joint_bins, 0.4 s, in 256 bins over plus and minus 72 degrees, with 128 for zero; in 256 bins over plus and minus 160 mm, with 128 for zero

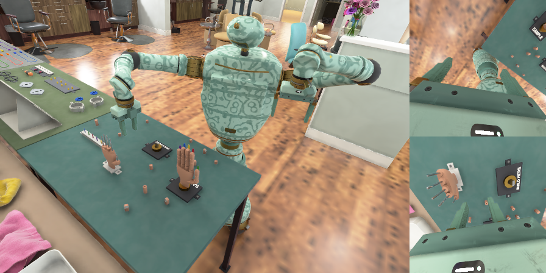R joints 114 66 -104 96 133 -111 -2, 478 -397 188, -1 0 -100, -93 38 1, 44. L joints 138 49 -102 112 164 -122 104, 391 222 343, 0 1 -100, 0 -100 -1, 110. Torso joints 333. Base. Camera 1187 72 749, -80 -16 -58, -25 97 7

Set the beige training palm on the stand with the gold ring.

120 116 134 87 127 126 100 102 128 128 128 128 128 128 128 255 128 128 128 128
